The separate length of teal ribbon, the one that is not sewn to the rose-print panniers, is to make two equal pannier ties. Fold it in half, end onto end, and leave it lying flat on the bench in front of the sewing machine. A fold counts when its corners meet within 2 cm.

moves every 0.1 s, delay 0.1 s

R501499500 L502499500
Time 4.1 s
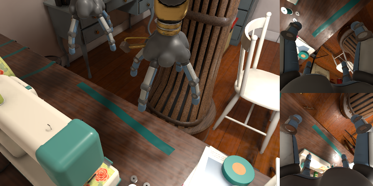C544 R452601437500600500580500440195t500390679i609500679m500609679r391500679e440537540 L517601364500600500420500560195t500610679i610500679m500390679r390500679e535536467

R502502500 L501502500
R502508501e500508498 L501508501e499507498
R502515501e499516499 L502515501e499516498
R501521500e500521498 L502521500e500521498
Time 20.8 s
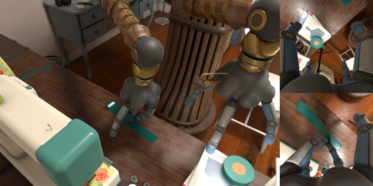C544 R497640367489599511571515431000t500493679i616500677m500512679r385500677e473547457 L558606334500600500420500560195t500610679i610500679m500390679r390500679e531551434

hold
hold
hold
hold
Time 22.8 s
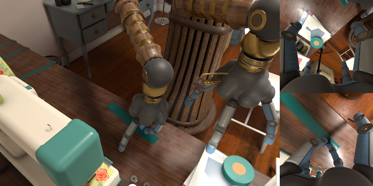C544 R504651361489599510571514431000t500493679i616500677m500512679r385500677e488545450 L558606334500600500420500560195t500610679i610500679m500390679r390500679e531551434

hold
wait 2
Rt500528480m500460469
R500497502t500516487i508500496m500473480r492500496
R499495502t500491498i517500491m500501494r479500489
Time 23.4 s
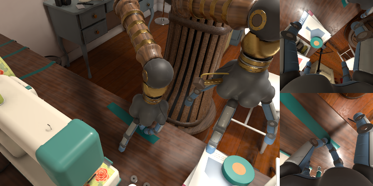C544 R504652361489599510571514431000t500493679i616500677m500511679r385500677e488546450 L558606334500600500420500560195t500610679i610500679m500390679r390500679e531551434

R499494502t500474502i523500486m500521500r476500486
R497491504499500499500t500478501i519500487m500526502r481500487e489498501
R494488507498500498500t500481501i514500489r489500491
R487487511497500496500t500493499i508500493m500510501r493500494
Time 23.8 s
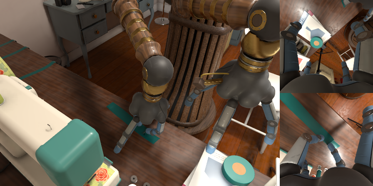C544 R503649361490599509571514431034t500472680i638500664m500526677r361500664e484546451 L558606334500600500420500560195t500610679i610500679m500390679r390500679e531551434

R483489516496500494500m500502500
R480495518495500493500
R481504519494500494500
R484512516495500495500
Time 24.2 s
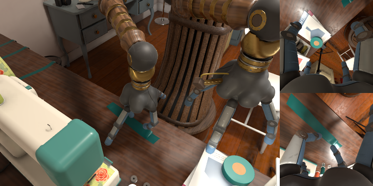C544 R497645367497600502572504431050t500465679i645500657m500535679r354500658e470552463 L557606334500600500420500560195t500610679i610500679m500390679r390500679e531551434

R488517513496500495500
R493517507
R497513504
R499508502
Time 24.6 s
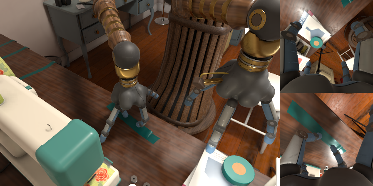C544 R492652372504600496572494431050t500465679i646500657m500535679r354500658e465558474 L557605334500600500420500560195t500610679i610500679m500390679r390500679e531551434

R500506501
R501504501
hold
R501503501499500499500t500498502
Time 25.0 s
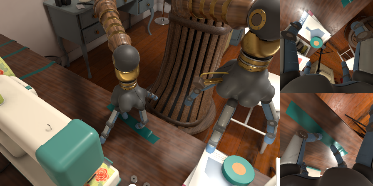C544 R491654372503600496572495431048t500467677i646500657m500535679r354500658e466558474 L557605334500600500420500560195t500610679i610500679m500390679r390500679e531551434

Rt500497502
Rm500508500
Rm500512502
Rm500516504
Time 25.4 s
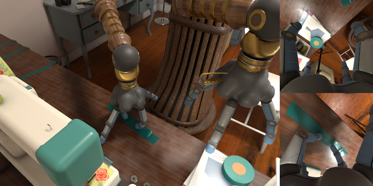C544 R491654372503600496572495431049t500468678i646500657m500536679r354500658e466559474 L557606334500600500420500560195t500610679i610500679m500390679r390500679e531551434

Rm500516503
Rm500516503
Rm500517502
Rm500517502
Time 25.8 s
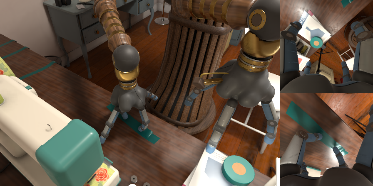C544 R491654372503600496572495431065t500468678i646500657m500552682r354500658e466559474 L557606334500600500420500560195t500610679i610500679m500390679r390500679e531551434

Rm500517501
Rm500517501
Rm500517500
Rm500517499
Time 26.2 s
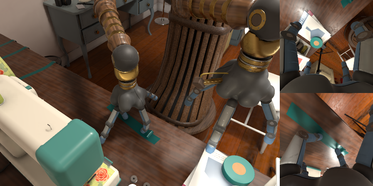C544 R491654372504600496572494431078t500468677i646500657m500566683r354500658e466559474 L557606334500600500420500560195t500610679i610500679m500390679r390500679e531551434

Rm500517498
Rm500517498
Rm500517497
Rm500517496
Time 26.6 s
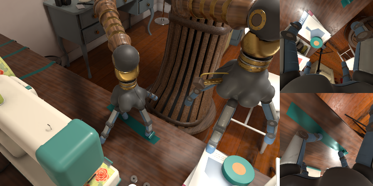C544 R491654372503600496572495431099t500468678i646500657m500587682r354500658e466559474 L558606334500600500420500560195t500610679i610500679m500390679r390500679e531551434

Rm500515496
R502503501500500500500m500511497
R502504501m500508498
R502504501501500500500t500496502m500506499
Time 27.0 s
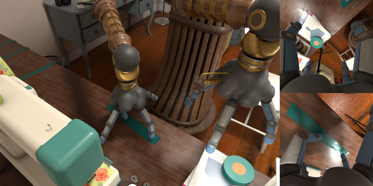C544 R491654372503600497572496431118t500468678i646500657m500606678r354500658e466558473 L557605334500600500420500560195t500610679i610500679m500390679r390500679e531551434

Rm500505499
R501504502500500500500m500505499
R501504502500500501500m500505499
Rm500505499
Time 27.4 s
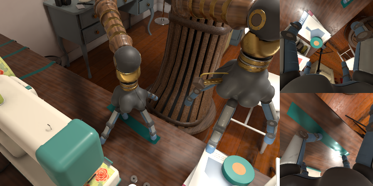C544 R491654372501600498572498431125t500468677i646500657m500613676r354500658e467558472 L557606334500600500420500560195t500610679i610500679m500390679r390500679e531551434

R502504501500500500500
Rm500501500
R501502502500500499500
R501498502
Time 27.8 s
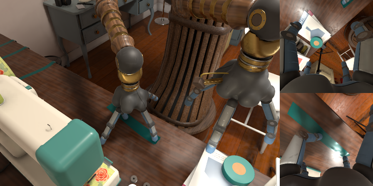C544 R491654372500600499572500431131t500468678i646500657m500618675r354500658e468557471 L558605334500600500420500560195t500610679i610500679m500390679r390500679e531551434

R501491502
R502481503e491496502
R503471505e488494502
R503464507
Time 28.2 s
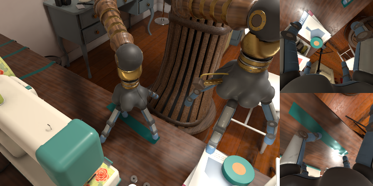C544 R492650372500600499572499431134t500464679i646500657m500618675r354500658e465557472 L557606334500600500420500560195t500610679i610500679m500390679r390500679e531551434

R506460509
R508456511
R509458513
R508467512e491494501
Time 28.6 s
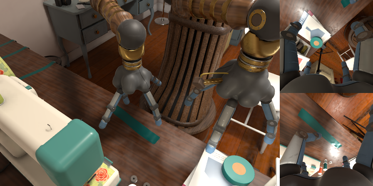C544 R494633376501600498572498431134t500464679i646500657m500618675r354500658e460556476 L557605334500600500420500560195t500610679i610500679m500390679r390500679e531551434

R506478509
R503490505
hold
hold
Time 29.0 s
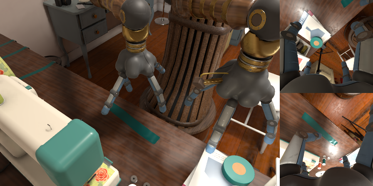C544 R497623379501600498572498431134t500464679i646500657m500618675r354500658e457555477 L557605334500600500420500560195t500610679i610500679m500390679r390500679e531551434

hold
R501499501
hold
hold
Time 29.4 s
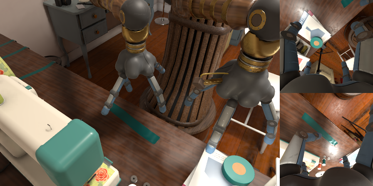C544 R497623379501600499572499431134t500464679i646500657m500618675r354500658e457555477 L557606334500600500420500560195t500610679i610500679m500390679r390500679e531551434

hold
R500499501
hold
hold
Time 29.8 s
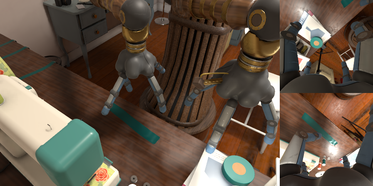C544 R497623379501600499572499431134t500464679i646500657m500618675r354500658e457555477 L557606334500600500420500560195t500610679i610500679m500390679r390500679e531551434

hold
hold
hold
hold
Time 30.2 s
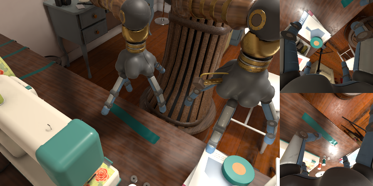C544 R497623379501600499572499431134t500464679i646500657m500618675r354500658e457555477 L557606334500600500420500560195t500610679i610500679m500390679r390500679e531551434

done
